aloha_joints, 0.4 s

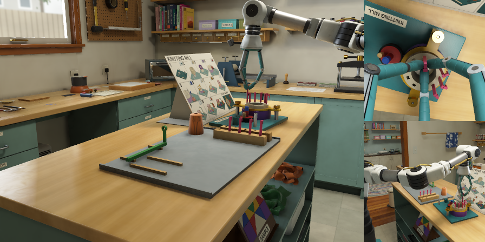R joints 103 71 -79 67 -96 104 -70, 565 -556 140, 5 -2 -100, -41 -91 -1, 3, tips 0 -7 199, 8 5 199, -6 4 199. Torso joints 279. Camera 278 780 311, 39 -89 -23, -92 -40 -1
[1.800, 1.236, -1.385, 1.175, -1.671, 1.814, -1.219, 0.02, 0.000, -0.007, 0.199, 0.008, 0.005, 0.199, -0.006, 0.004, 0.199, 0.279]

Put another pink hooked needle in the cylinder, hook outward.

[1.782, 1.243, -1.388, 1.185, -1.666, 1.796, -1.214, 0.00, 0.000, -0.001, 0.197, 0.000, -0.001, 0.196, 0.001, -0.001, 0.196, 0.279]
